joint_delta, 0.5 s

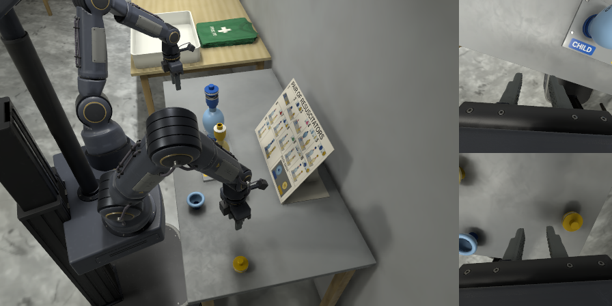R joints 20 24 6 125 -42 34 21, 350 -284 850, 0 0 -100, 2 -100 0, 34. L joints 0 18 -25 105 -14 51 -16, 402 379 942, 0 0 -100, 0 -100 0, 42. Torso joints 508. Base. Camera 94 -796 1749, 30 63 -72, 90 -44 -1

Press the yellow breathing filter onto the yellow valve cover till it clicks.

R643539456472482421358500 B500500500
